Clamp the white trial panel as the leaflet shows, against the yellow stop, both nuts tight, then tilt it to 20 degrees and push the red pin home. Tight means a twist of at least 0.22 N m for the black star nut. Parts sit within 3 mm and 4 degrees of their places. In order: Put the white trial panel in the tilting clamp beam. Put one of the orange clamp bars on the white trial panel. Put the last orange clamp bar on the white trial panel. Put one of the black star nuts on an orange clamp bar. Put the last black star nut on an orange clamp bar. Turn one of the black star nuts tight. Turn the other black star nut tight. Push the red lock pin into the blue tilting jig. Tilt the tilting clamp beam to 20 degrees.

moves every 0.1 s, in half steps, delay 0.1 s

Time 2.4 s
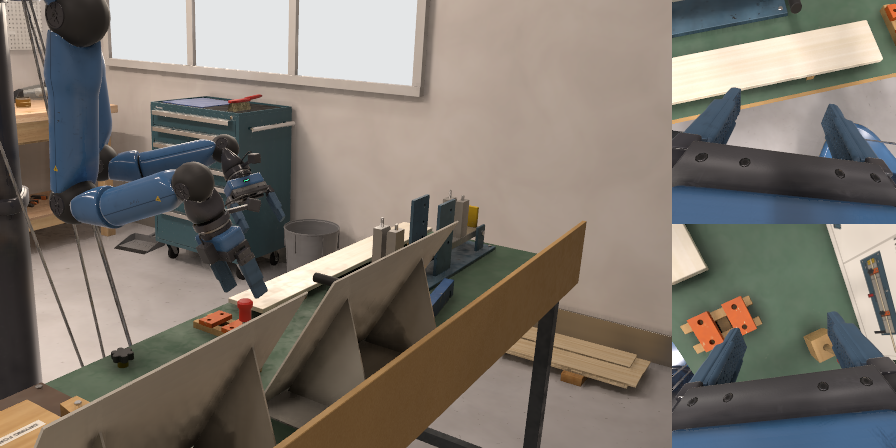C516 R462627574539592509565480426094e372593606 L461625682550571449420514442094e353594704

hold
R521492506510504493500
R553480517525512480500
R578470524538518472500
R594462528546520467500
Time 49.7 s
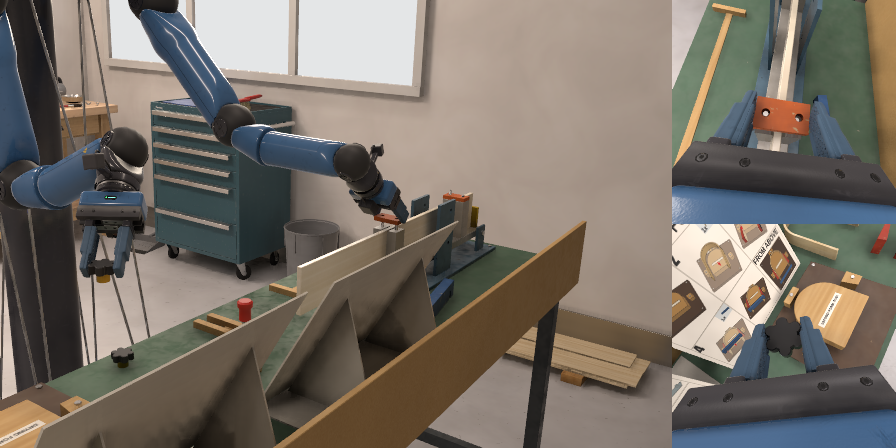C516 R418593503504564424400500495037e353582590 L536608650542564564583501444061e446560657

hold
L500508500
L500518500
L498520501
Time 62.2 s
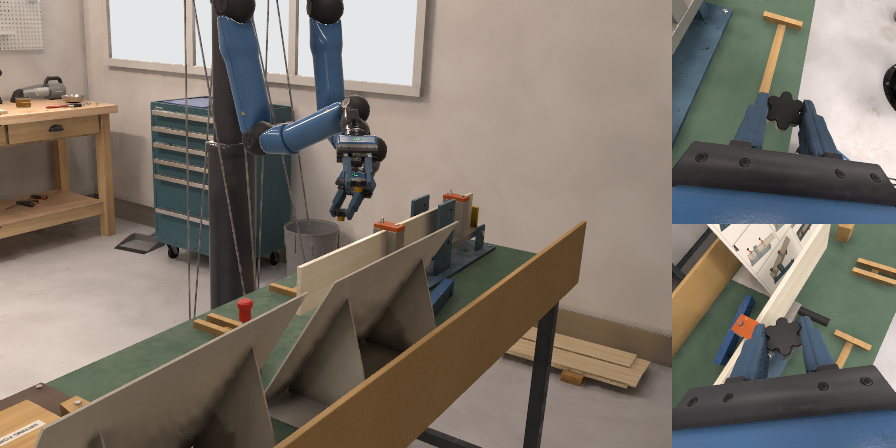C516 R517593658504564424400500494037e451582744 L508625710462564433413500550037e500581823

R514504492502516499500 L584466516500504500500
R530510483506534500500 L596462519500504500500
R542514473506548500500 L602462519500504500500
R547516469502554501500 L599464518
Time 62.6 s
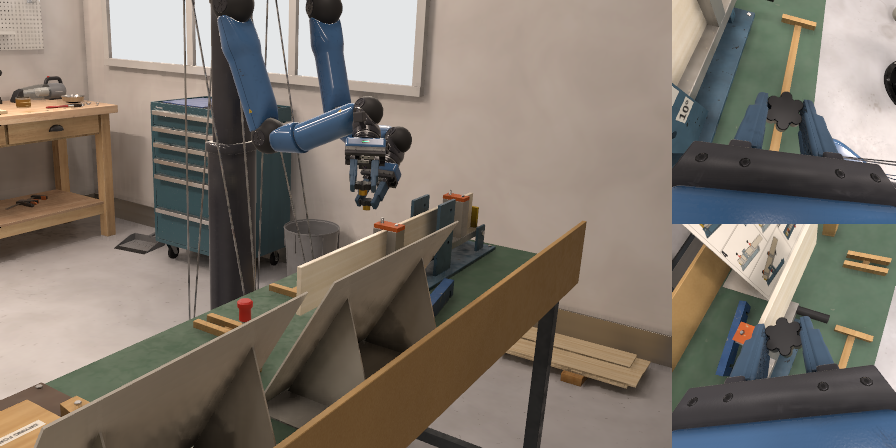C516 R522595654487567427402500518037e464577737 L530617714460564434415500552037e509579819

R543522470499550502500 L596464515502504499500
R534530475496542501500 L593462516
R519534488496526501500 L593460518500504500500
R506534498498510501500 L596460519500504500500
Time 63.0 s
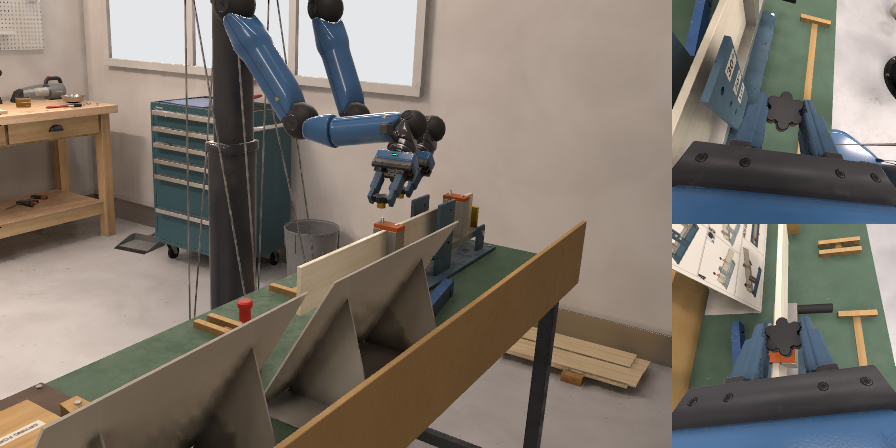C516 R530601648464565433411500546037e479567728 L549610717459564435416500554037e518575815

R499524502 L596460521
L596460521500502500500
L589470517500504500500
L579482514501504498500
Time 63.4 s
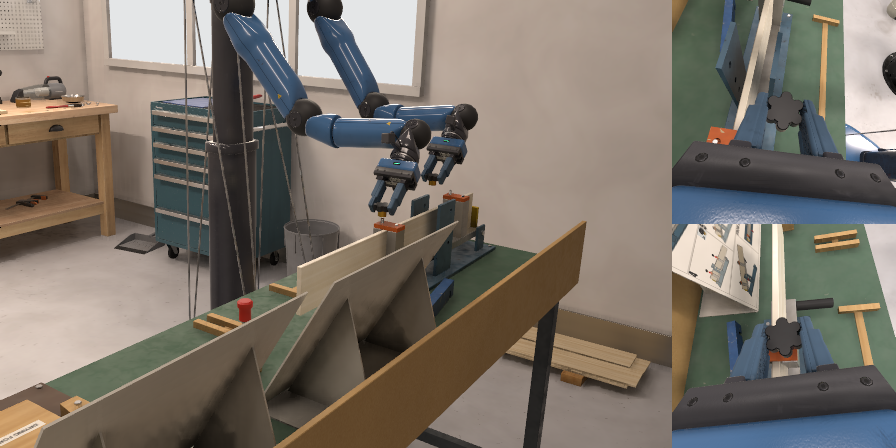C516 R530605648463565433412500548037e482564727 L573601722456564437418500557037e536564809

L553508509
L526530505
L509526503
L501508502
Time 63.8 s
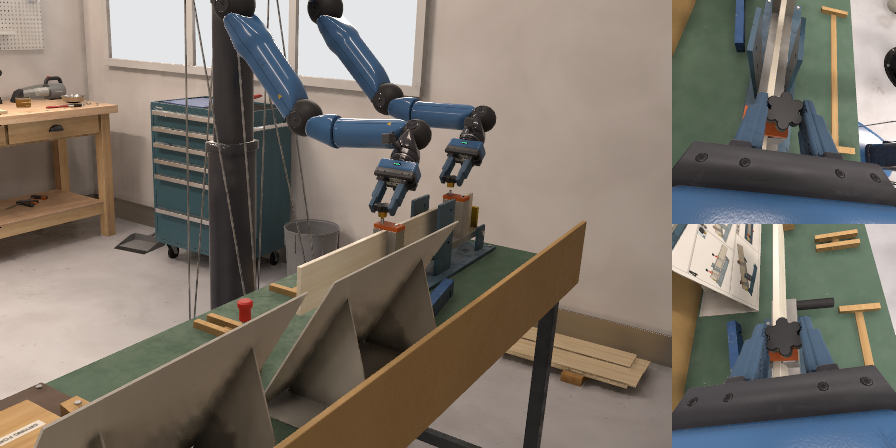C516 R530605648463565433412500548037e482564727 L581605723456564437418500557037e542559808

hold
hold
R500500500496500501500
R502500501492500502500
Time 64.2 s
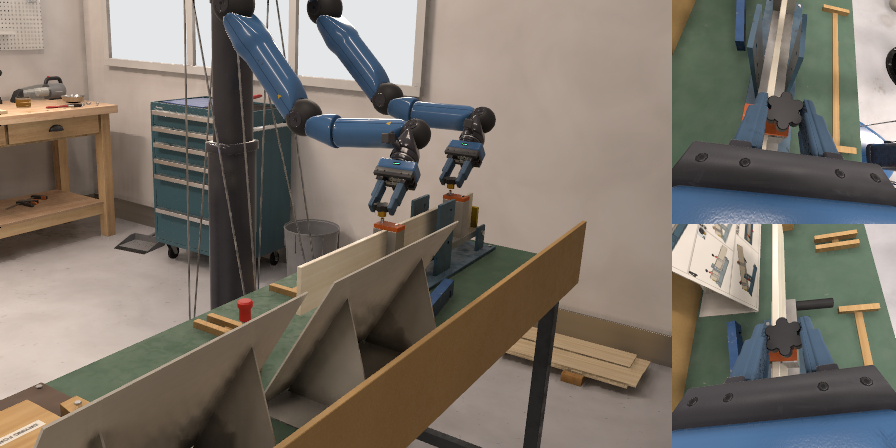C516 R530605648463564432412500548037e482564727 L581605723457565437418500557037e542559808

R502500501490500503500 L499504502
R500500500492500502500 L499508502499500502500
R501504502494500502500 L499510502
R499508502 L499508502500500500500
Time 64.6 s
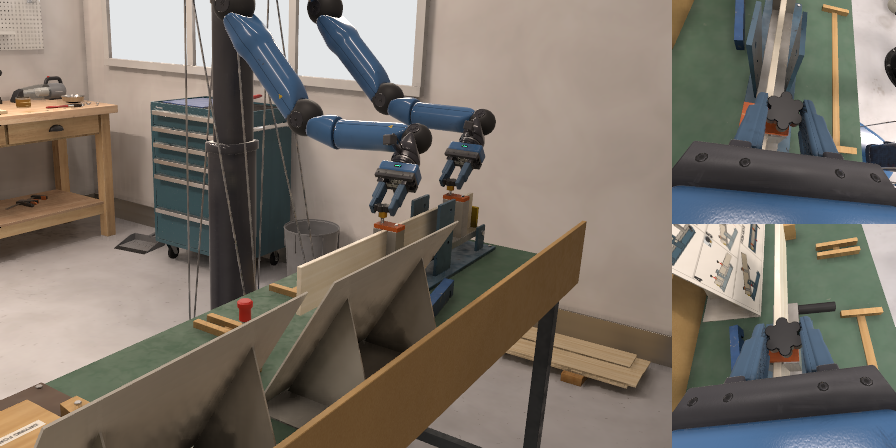C516 R530605648462559429412501548037e483564728 L581606723456564437418500557037e543559808

R498506501498500501500 L498506501
hold
hold
hold
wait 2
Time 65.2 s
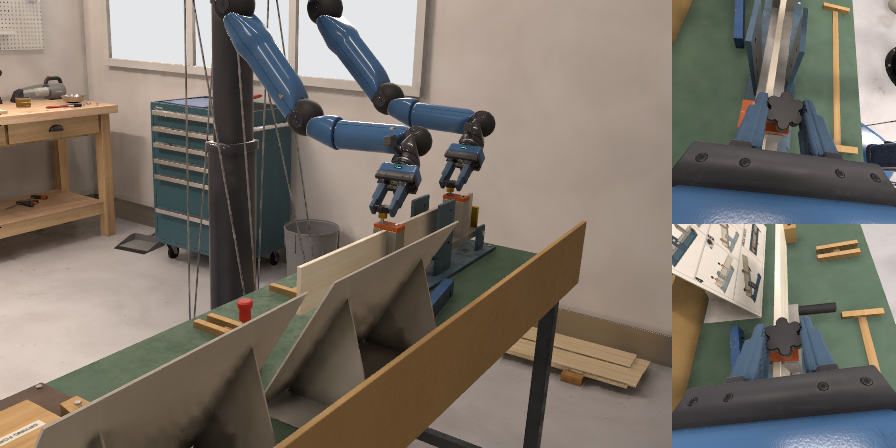C516 R530606648462558428412502548037e483564728 L581607724456564437418500557037e543559808

R498504501
hold
hold
R500504500
hold
hold
R499504498
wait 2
R498504499
hold
R496504499
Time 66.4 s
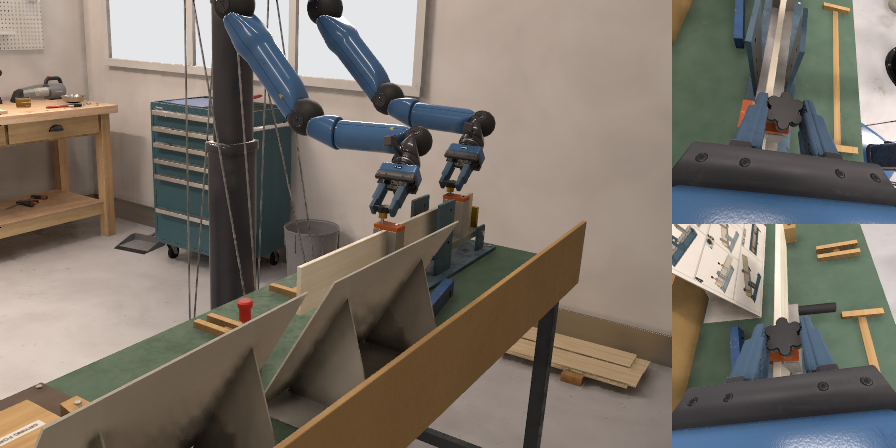C516 R530606648462558428412501548037e483564728 L581607724456564437418500557037e543559808

R496504501
R498504501 L499504498
L499510498
hold
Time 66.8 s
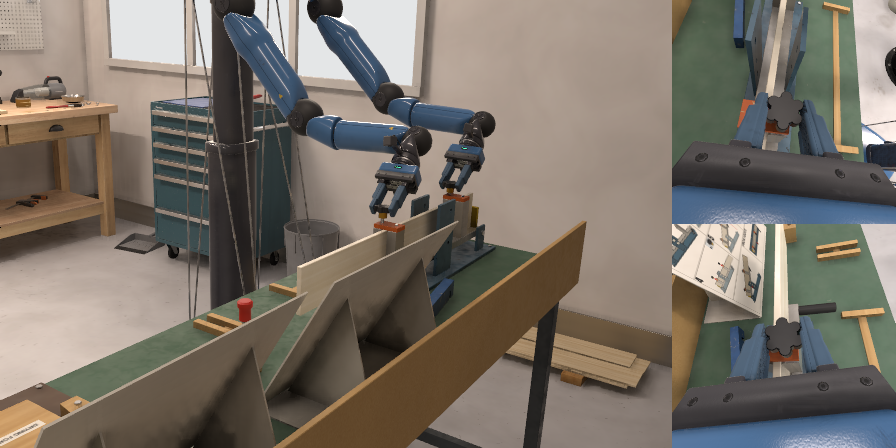C516 R530606648462558428412502548037e483564728 L581608724456564437418500557037e543559808

hold
R499502498
hold
hold
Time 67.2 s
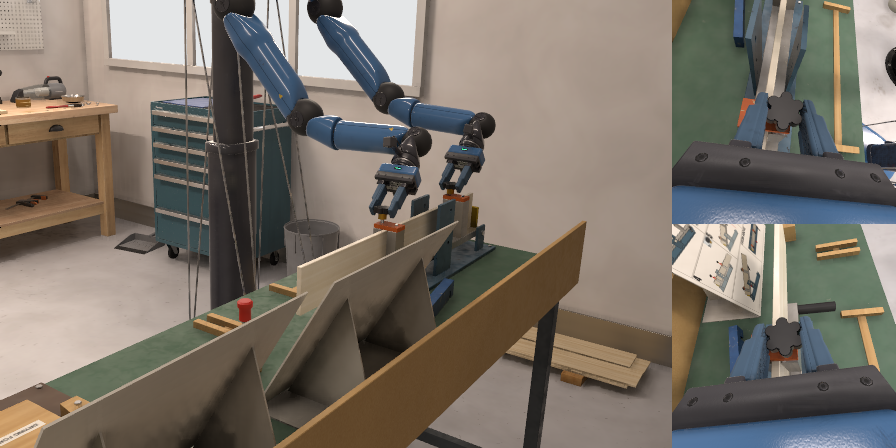C516 R530606649462558428412501548037e483564728 L581608724456564437418500557037e543558808

R499504498
R499508498
R499506498
hold
R499502498
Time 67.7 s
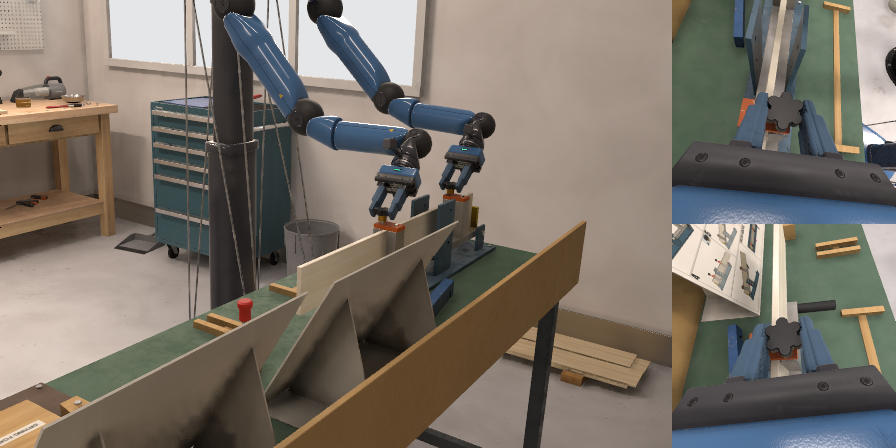C516 R530607649461558428412501548037e483564728 L581608724456564437418500557037e543558808

hold
R499500498500500500515 L497502497500500500515
hold
hold
hold
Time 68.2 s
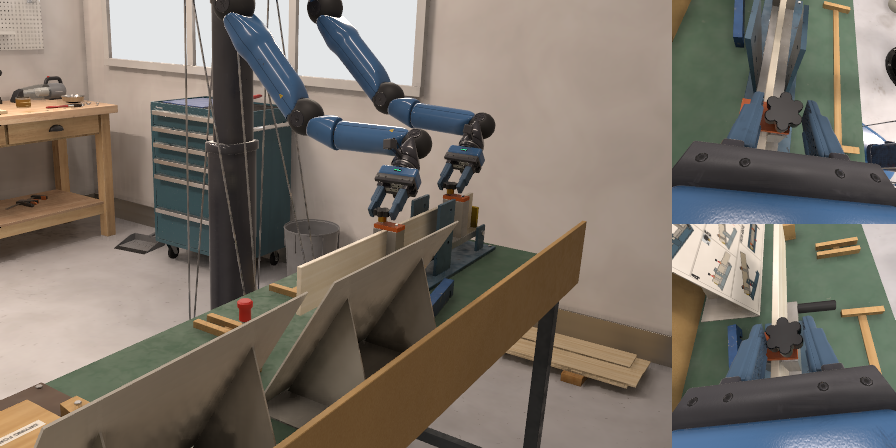C516 R530607648461558428412501548052e483564728 L580608723456564437418500557052e543559807

R500500500502498501500 L500498500502498499500
R501502502516490504500 L501500502515490502500
R499504502533482507500 L501504504530480503500
R498506501542476508500 L501504502540474502500
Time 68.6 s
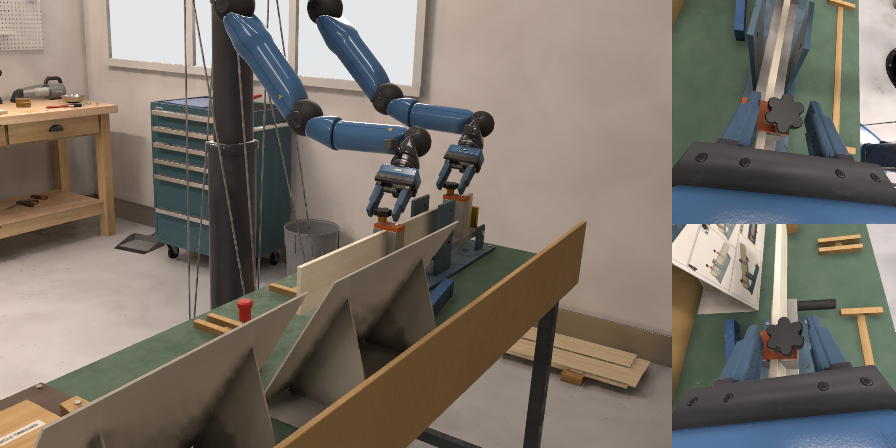C516 R530608649465566434409493541052e482564727 L581609723460571442414492550052e541559806

R500506500546470507500 L498506501545470503500
R501506502548466506500 L500504500544466501500
R501506502547466503500 L501506502543464497500
R501508504544464501500 L502508506541462496500
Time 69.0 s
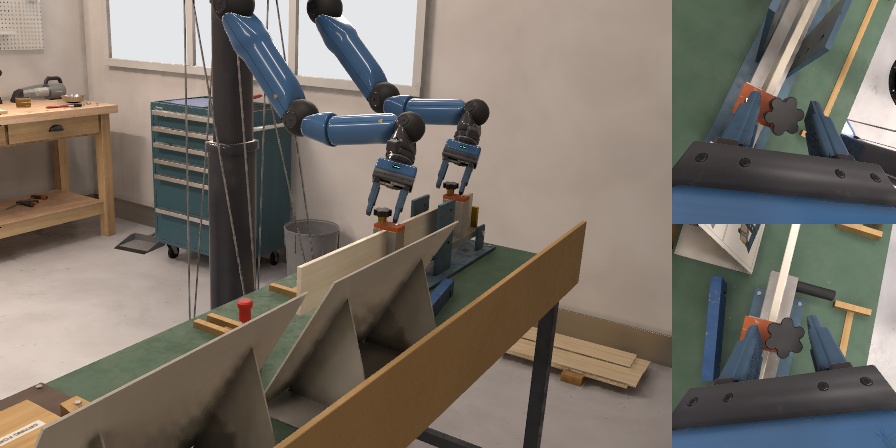C516 R530609648476585454403479513052e480563722 L581609723473587460404480522052e539558801

R502508508542462500500 L502508508539460497500
R503508510541460498500 L502508508538458495500
R502504508540458494500 L502506508537458491500
R503500503539458490500 L501500504534460488500
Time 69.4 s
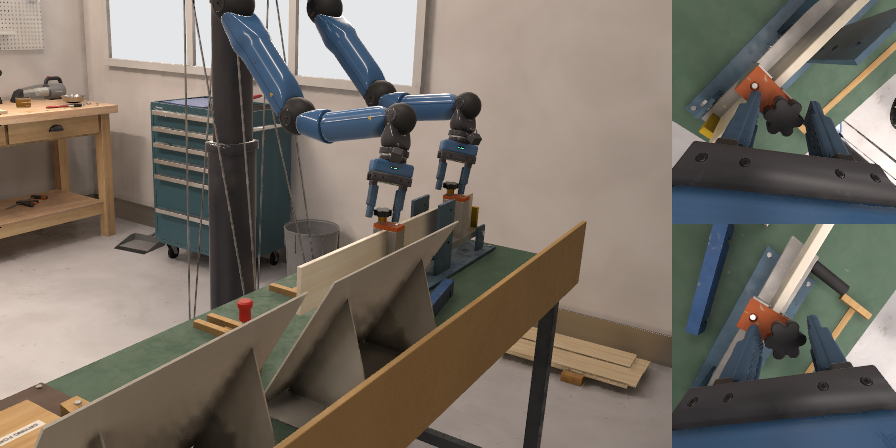C516 R531611650489597478404483476052e478561715 L581611725487597481402484485052e536555796

R501500502536460489500 L501498502531460486500
R500500500530466489500 L500498500525466486500
R499500502522474491500 L500498500519476488500
R501498502511486495500 L501500502511486495500
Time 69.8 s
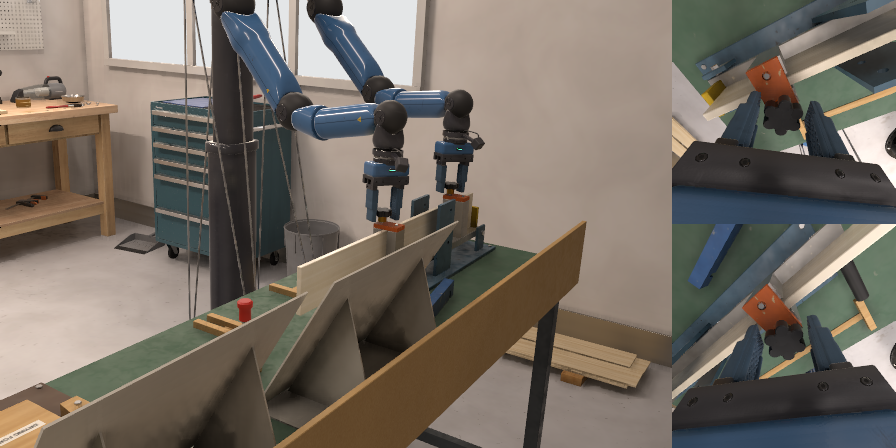C516 R531611650499600499414499450052e477558709 L581611725499600499409499459052e534552790

hold
hold
hold
hold
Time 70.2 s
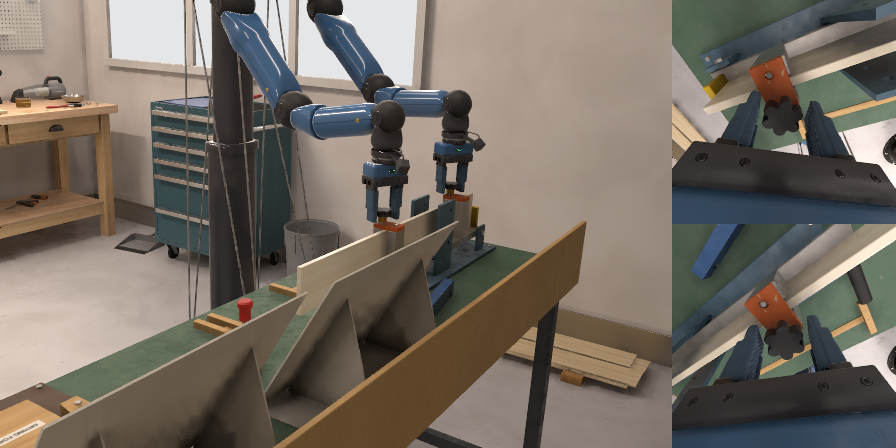C516 R532611650500600500414500448052e477557708 L582611725500600500410500457052e534551789

hold
L498500499
R498500501
R498500501
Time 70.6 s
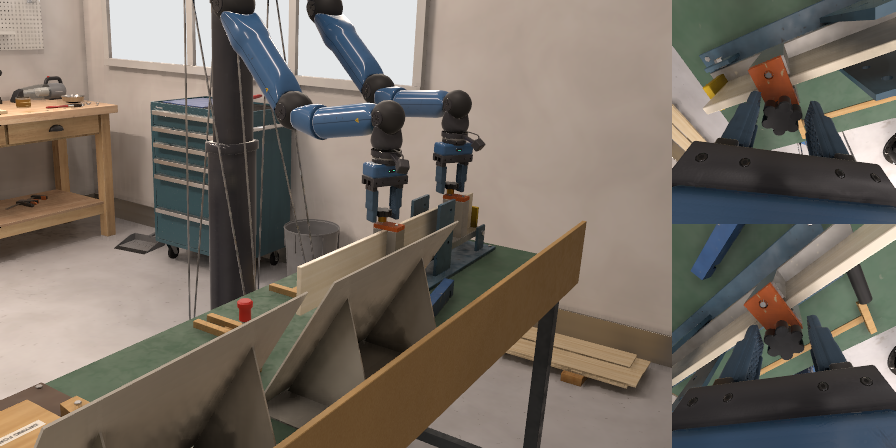C516 R531611650500600500414500448052e477558708 L581611725500600500409500458052e534551789

hold
hold
hold
R500500500500500500476 L498500501500500500476
hold
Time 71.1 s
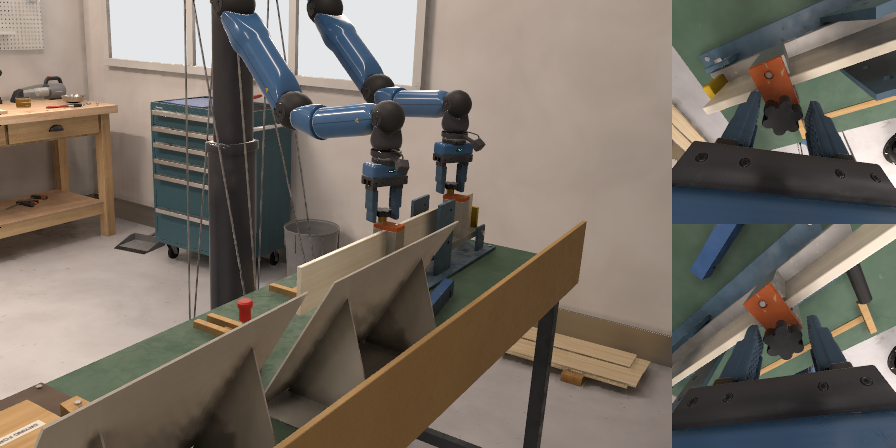C516 R531611650500600500414500448052e477558708 L581611725500600500409500458052e534551789

hold
hold
hold
hold
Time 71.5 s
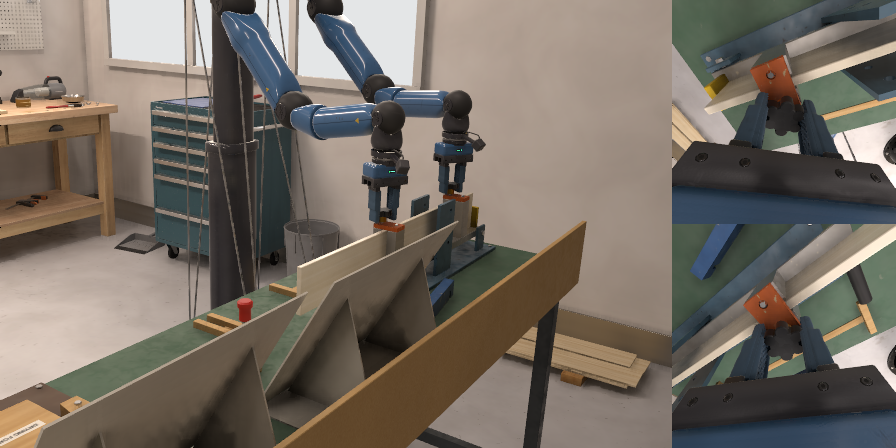C516 R531611650500600500414500448037e477558708 L582611725500600500410500457037e534551789

R498498501500526500500 L495498497500528500500
R498498501500574500500 L495498497500576500500
R499498502500606500500 L496498499500606500500
R501498502500616500500 L496498499500616500500
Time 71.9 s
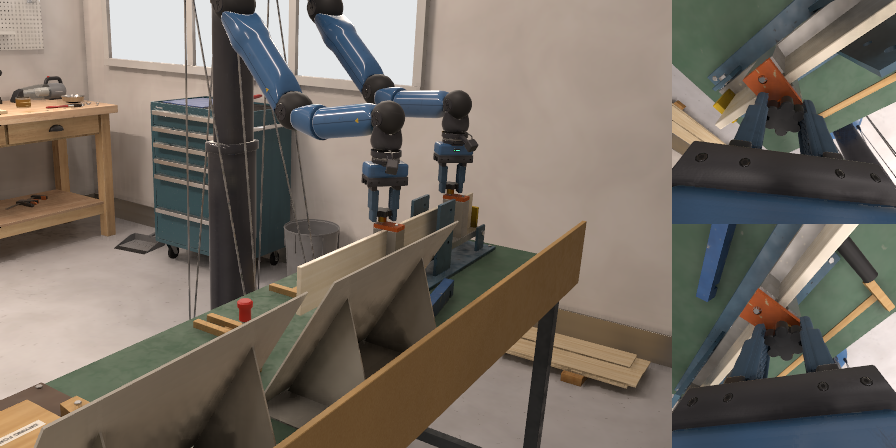C516 R531611650500600500400500494037e476558708 L582611725500600500400500504037e534551789

R501498502500616500500 L496498499500618500500
R501498502500616500500 L495498497500618500500
R501498502502618499500 L495498497500620500500
R502498501502618499500 L497498497500620500500
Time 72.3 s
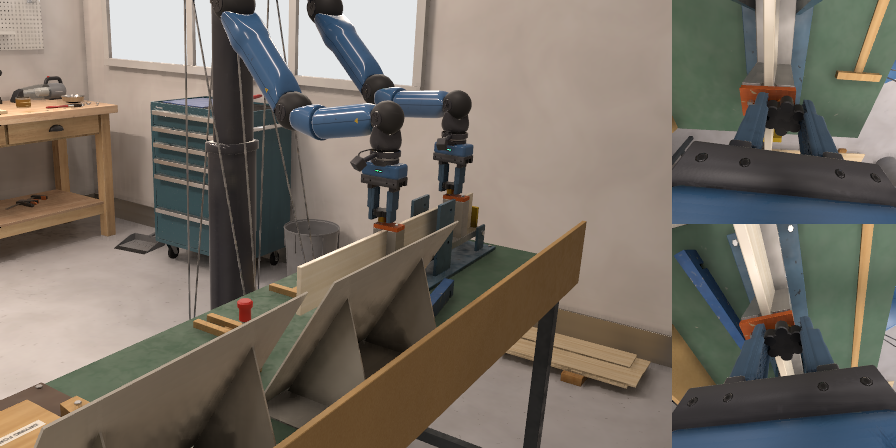C516 R531611650500600500433500575037e476558709 L582611725500600500441500581037e534551789

R502498499500616500500 L497498497500618500500
R502498499502616499500 L497498497500618500500
R504498499502616499500 L497498497500618500500
R504498499502616499500 L497498497500620500500
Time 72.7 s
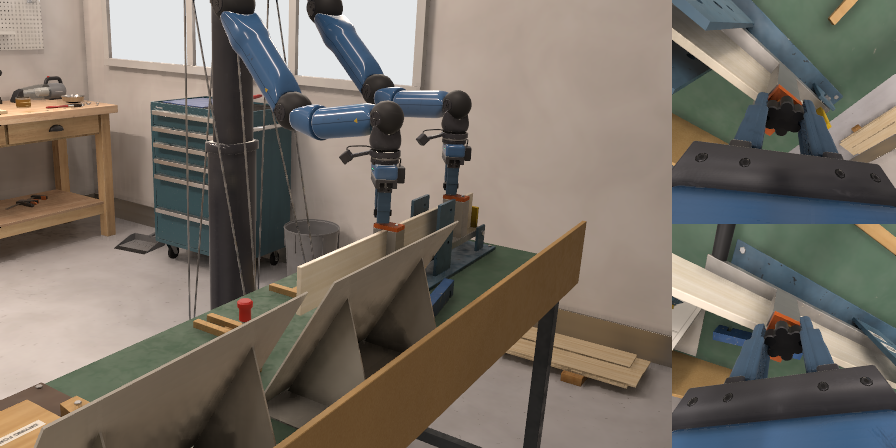C516 R531611651500600500517500599037e476558709 L582611725500600500526500597037e534551789

R504498499502616499500 L497498497500620500500
R503498497502618499500 L497498497500618500500
R503498497502618499500 L497498497500618500500
R503498497502618499500 L497498497500620500500
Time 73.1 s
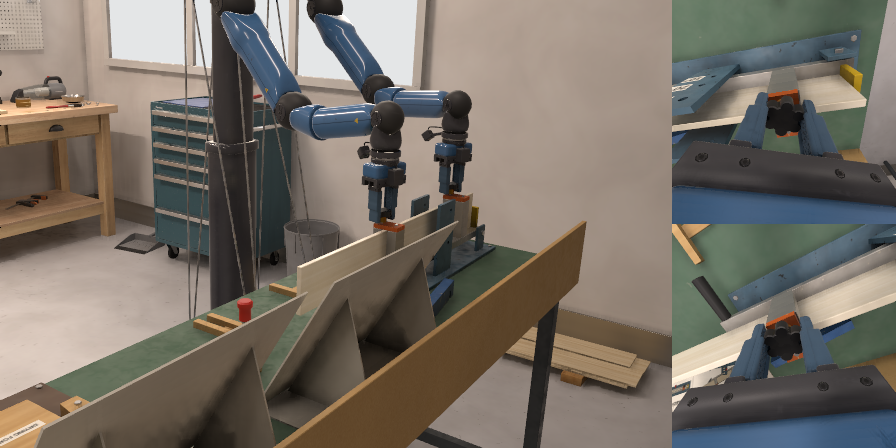C516 R531611651500600500588500548037e476558709 L582611725500600500592500539037e534551789

R503498495502616499500 L497498497500618500500
R501498496500616500500 L497498497500618500500
R501498496500618500500 L497498497500620500500
R501498496500618500500 L497498497500618500500
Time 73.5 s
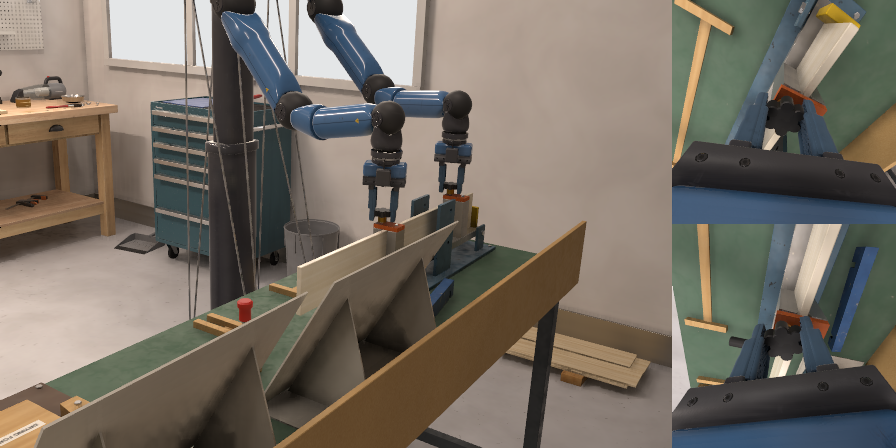C516 R531611651500600500592500462037e477558709 L582611725500600500588500452037e534551789

R501498496500616500500 L497498497500618500500
R499498496500616500500 L495498497500618500500
R499498496500618500500 L495498497500620500500
R497498497500618500500 L495498497500620500500
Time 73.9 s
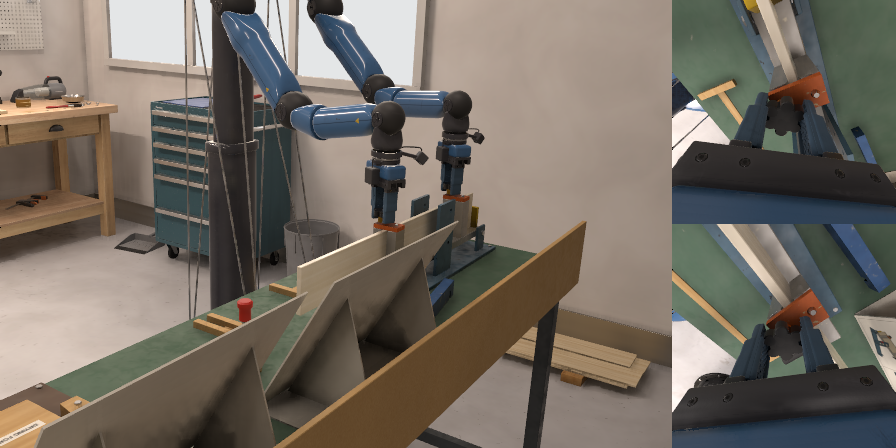C516 R532611651500600500528500404037e477558709 L582611725500600500517500402037e534551789

R497498497500616500500 L495498497500618500500
R498498499500616500500 L495498497500618500500
R498498499500590500515 L495498497500592500515
R498498499500542500500 L495498497500544500500
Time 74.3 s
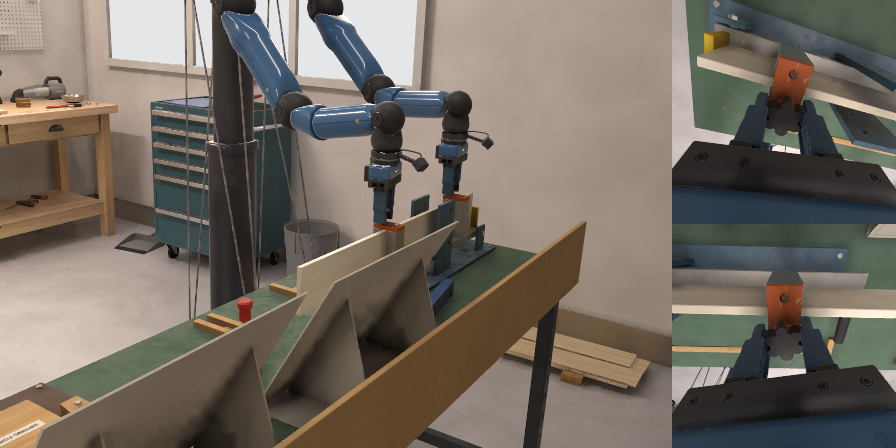C516 R532611650500600500449500414037e477558708 L582611725500600500440500420037e534551789

R498498501500510500500 L495498497500512500500
hold
hold
hold
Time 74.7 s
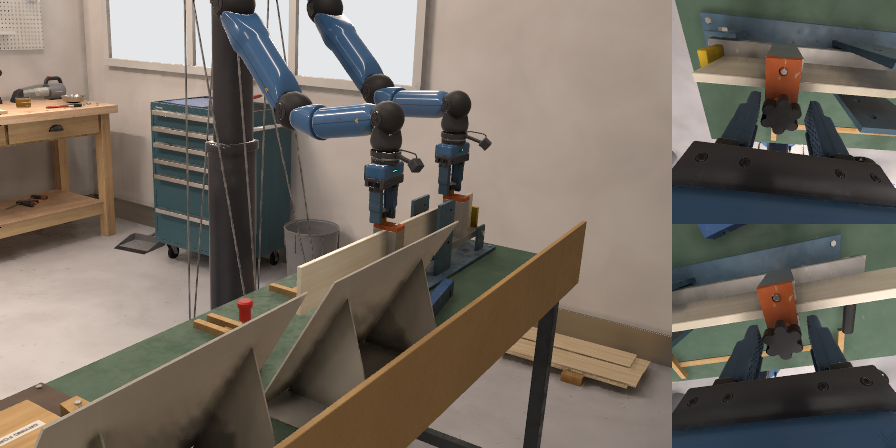C516 R531611650500600500445500416052e476558708 L581611725500600500436500423052e533551789

R500500500
hold
hold
hold
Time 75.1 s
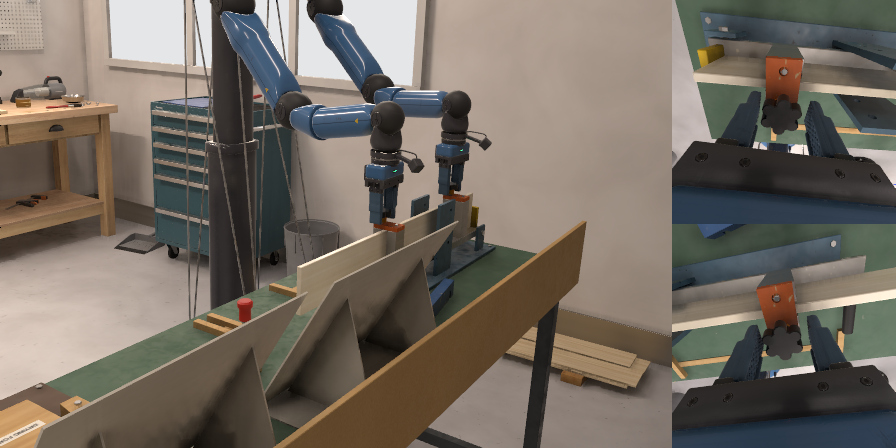C516 R531611650500600500446500416052e476558708 L581611725500600500436500423052e534551789

hold
hold
hold
R501498502 L501500502
hold
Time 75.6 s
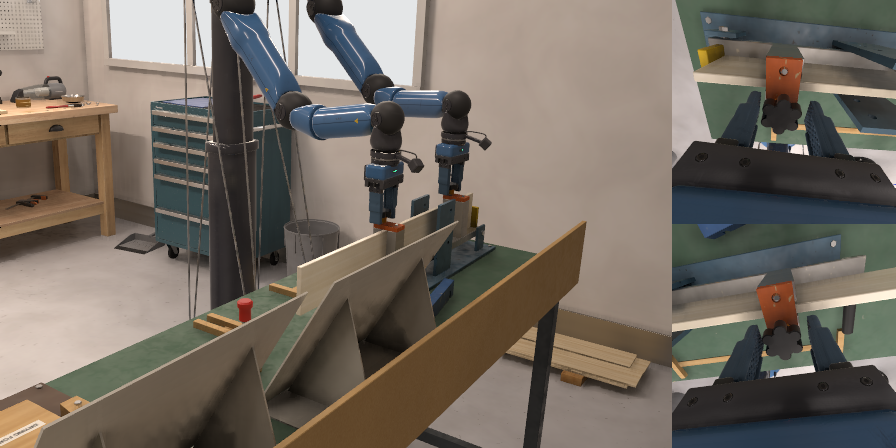C516 R531611650500600500446500416052e477558708 L581611725500600500436500423052e534551789

hold
hold
R500500500500452500500 L500498500500452500500
R500500500500404500500 L500498500500404500500
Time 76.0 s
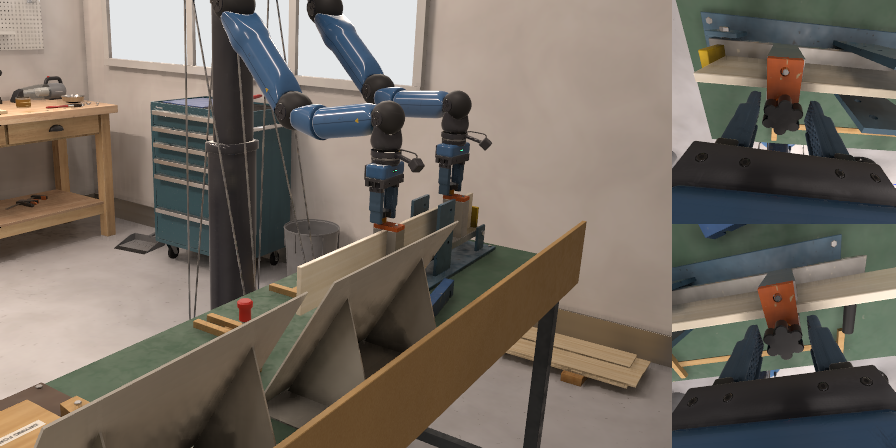C516 R531611650500600500459500409052e477558708 L581611725500600500449500414052e534551789

R500498500500388500500 L500498500500388500500
R499498502500388500500 L501500502500386500500
R499498502500386500500 L501500502500386500500
R500500500500386500500 L498500501500388500500
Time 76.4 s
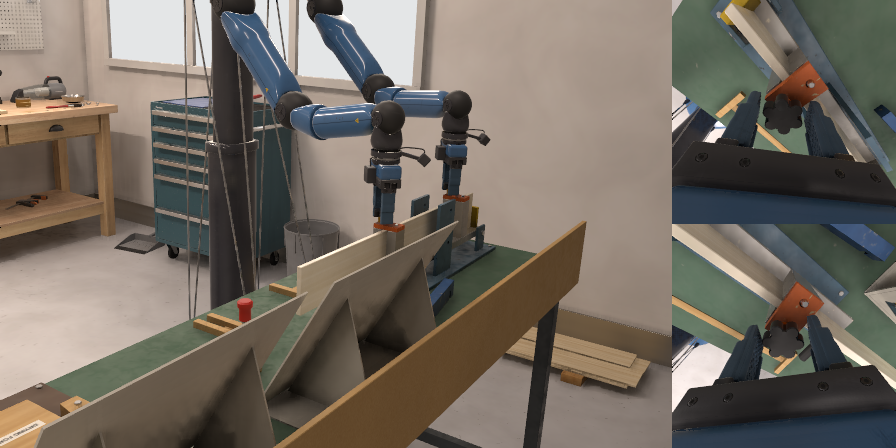C516 R531611651500600500532500405052e477558708 L582611725500600500522500402052e534551789

R500500500500386500500 L498498501500388500500
R500500500500388500500 L498498501500386500500
R500498500500388500500 L500500500500386500500
R500498500502386499500 L500500500500386500500
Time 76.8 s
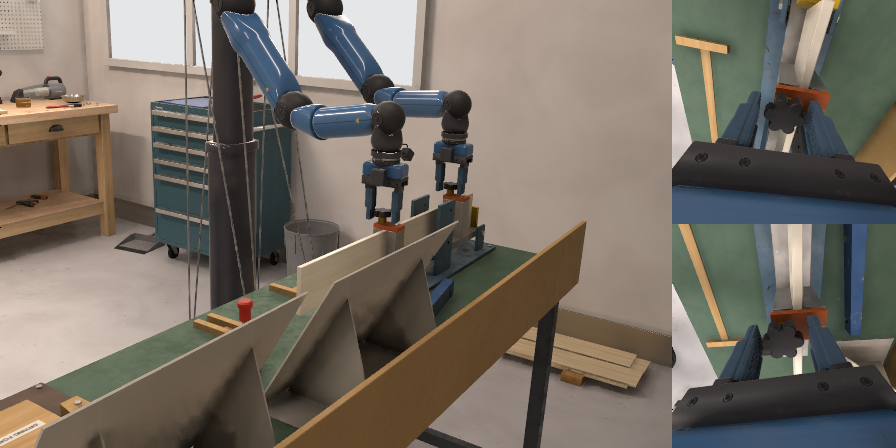C516 R531611650500600500597500474052e477557708 L581611725500600500593500463052e534551789

R498500501502386499500 L500498500500386500500
R498500501499386498500 L500498500500386500500
R500498500499386498500 L498500501500388500500
R500498500500388500500 L498500501500388500500
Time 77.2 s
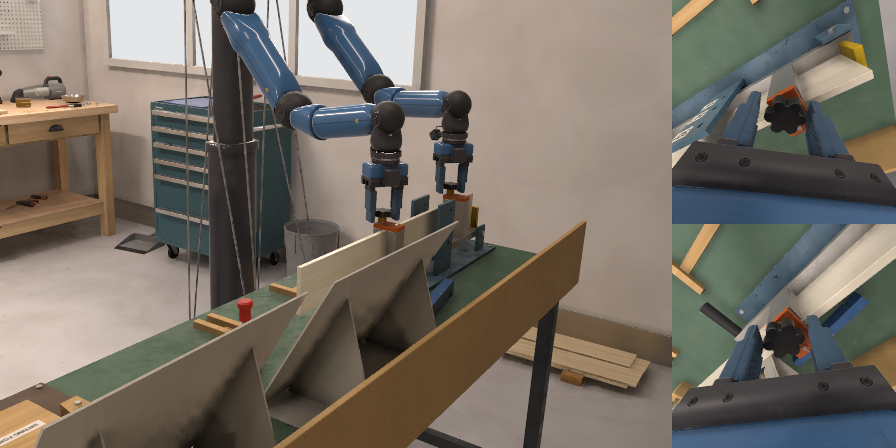C516 R531611650500600501582499558052e477558708 L581611725500600500588500548052e534551789

R500500500500388500500 L500500500500386500500
R501500502500386500500 L500498500500386500500
R500498500499386498500 L501498502500386500500
R498498501499386498500 L501500502500386500500
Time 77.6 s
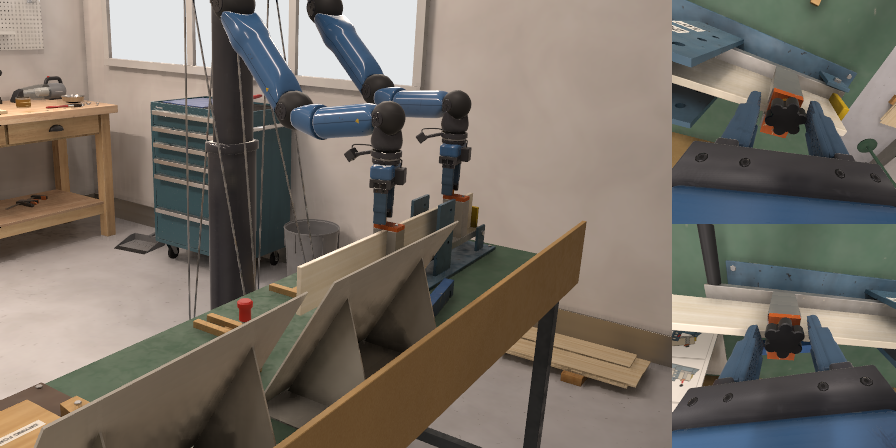C516 R532611650500600501508499600052e477557708 L581611725500600500519500598052e534551789

R498500501498388501500 L500500500500388500500
R500500500498386501500 L500498500500388500500
R501500502500386500500 L498498501500386500500
R501500502500388500500 L498500501500386500500
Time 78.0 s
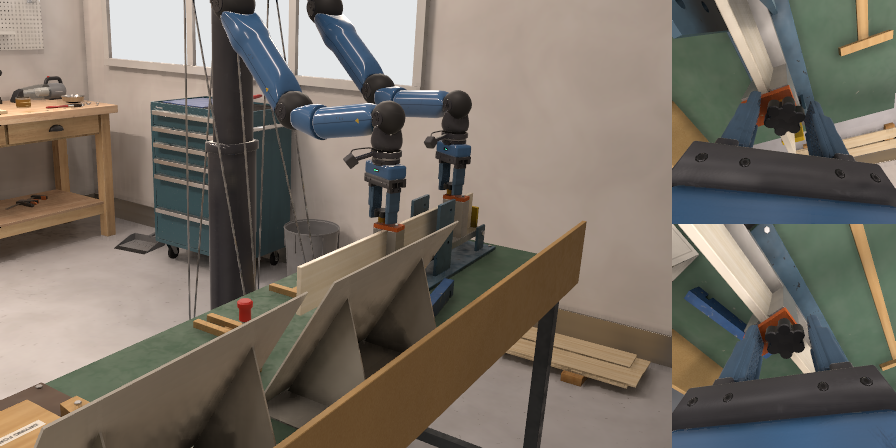C516 R531611650500600500429500570052e477557708 L581611725500600500437500578052e534551789

R500498500499388498500 L500500500500388500500
R498498501499394498476 L500500500499396498476
R498500501500434500500 L500500500499434498500
R500500500500478500500
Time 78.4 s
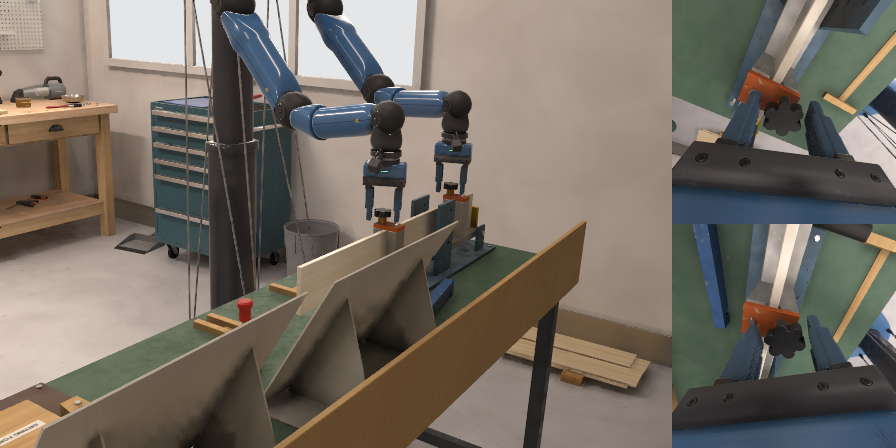C516 R531611650500600500400500507051e477558708 L581611725500600500402500518052e534551789

R500498500 L501498502500496500500
hold
hold
hold
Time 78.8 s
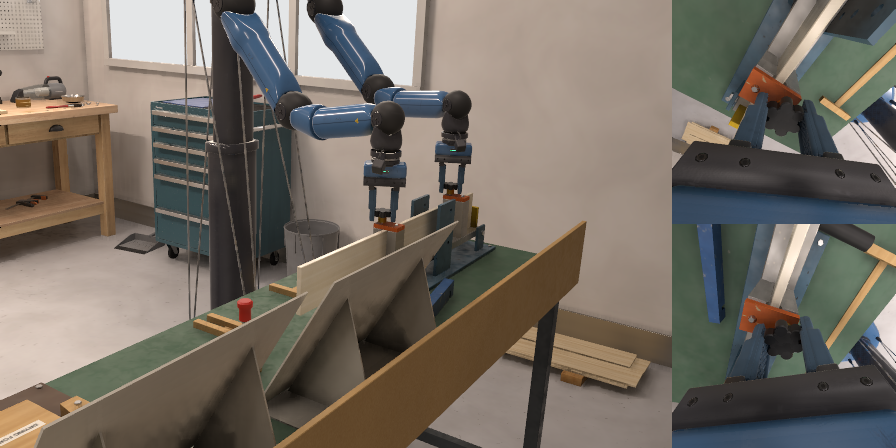C516 R531611650500600500400500506037e477558708 L582611725501600500401501516037e534551789

hold
R500498500500548500500 L496500501501550502500
R500498500500596500500 L496500501501598502500
R502498499500612500500 L498500501500612500500
R502498501500614500500 L498500501501614502500
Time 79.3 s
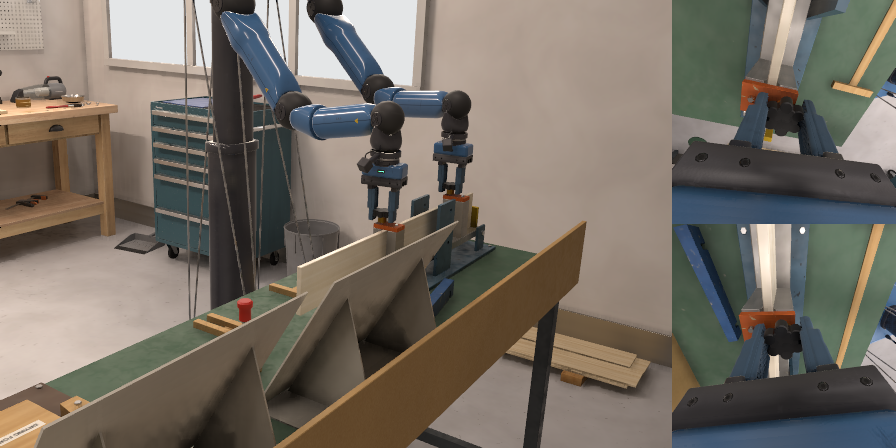C516 R531611650500600500419500559037e476558708 L582611725501600500427501568037e533551789

R502498501500614500500 L498500501501614502500
R502498499500614500500 L500500500500614500500
R502498499500614500500 L500500500500614500500
R502498499500614500500 L500500500500612500500
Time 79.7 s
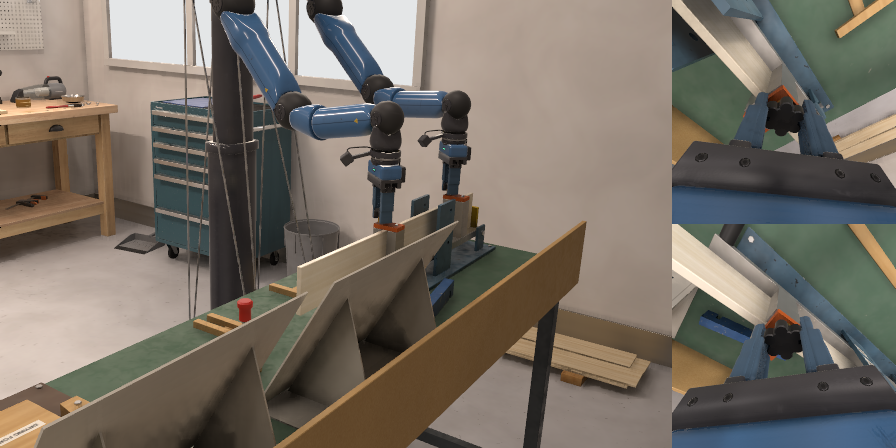C516 R531611651500600500494500600037e476558709 L581611725500600500506500600037e533552789

R502498499502614499500 L499500498502612499500
R502498499502614499500 L499500498502614499500
R502498499502614501500 L499500498500614500500
R502498499502614499500 L499500498502614499500
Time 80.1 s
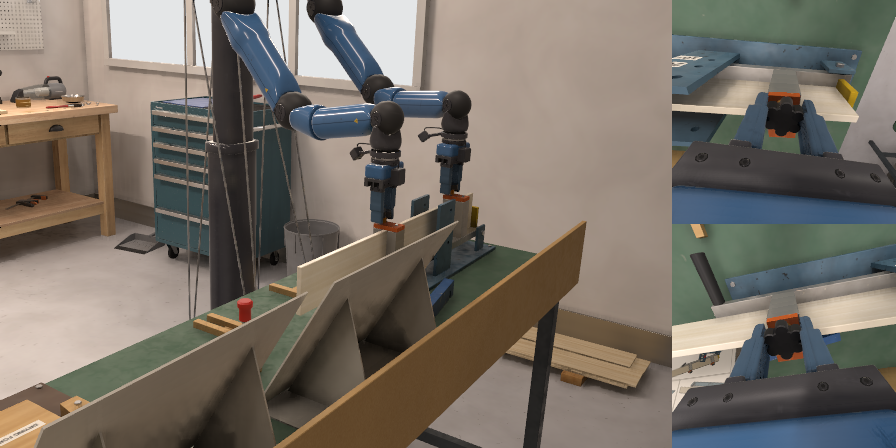C516 R531611651500600500573500569037e476558709 L582611726500600500580500560037e534552789

R502498499502612499500 L499500496502614499500
R502498499502612499500 L499500496500614500500
R502498499502614499500 L499500496500614500500
R502498499502614499500 L497500497499614498500
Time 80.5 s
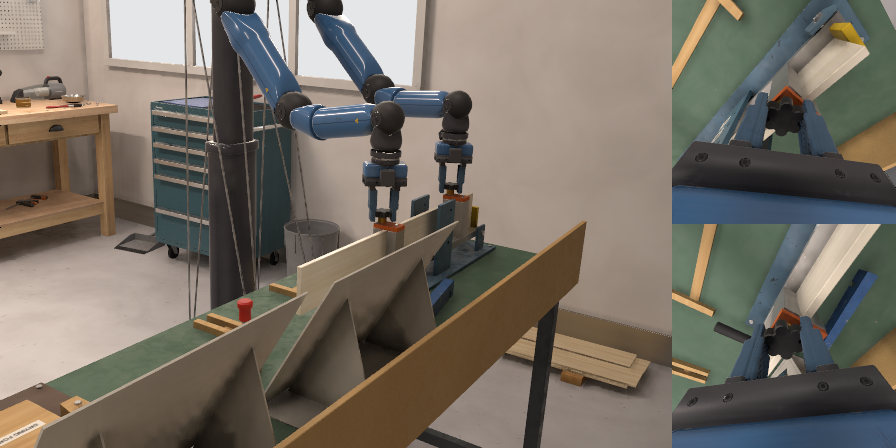C516 R531611651500600500599500489037e476558709 L582611726500600500597500477037e534551789

R502498499502614499500 L497500497499614498500
R501498498502614499500 L496500495500614500500
R501498498502612499500 L494500495500614500500
R499498498502612499500 L494500495499614498500
